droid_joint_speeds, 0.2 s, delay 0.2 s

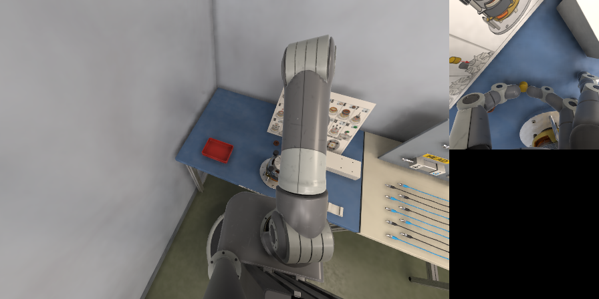R joints -15 52 -32 115 48 35 80, 521 -103 12, 0 0 -100, -84 -54 0, 10, tips 0 -19 158, 30 108 169, 0 14 160, -30 108 170. Torso joints 873. Base. Camera 3 170 873, 46 10 -88, 21 -98 0

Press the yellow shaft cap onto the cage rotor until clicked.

[-0.14, -0.23, -0.19, 0.12, -0.23, 0.16, 0.08, 1.00, 0.000, 0.000, 0.000, 0.000, 0.000, 0.000, 0.000, 0.000, 0.000, 0.000, -0.007, 0.003, 0.000, 0.000, 0.000, 0.00]
